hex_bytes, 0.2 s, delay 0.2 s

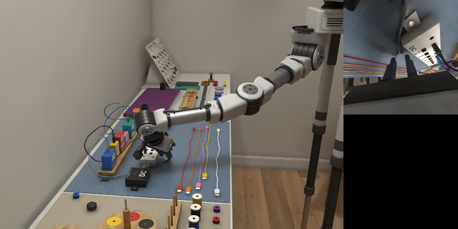R -33 589 1178, 26 79 56, -83 -11 54, 24. Base. Camera 1381, -1 34 94, 100 2 0

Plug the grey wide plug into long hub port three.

8297F7837800800800C7E800800800
